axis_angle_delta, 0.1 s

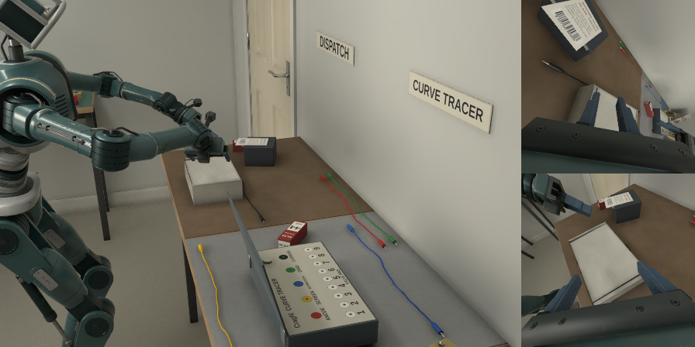R 544 -110 151, 27 72 -64, 93 -36 0, 100. L 595 123 129, 67 -48 -56, 1 -76 65, 30. Base. Camera 287 -1773 785, 22 90 -38, 97 -25 -3

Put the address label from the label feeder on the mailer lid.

right position: 0.0 0.0 0.0; rotation: 0.20 0.84 0.50 0.1
left position: 1.9 2.4 0.2; rotation: -0.62 0.24 0.75 10.0
base: 0.0 0.0 0.0
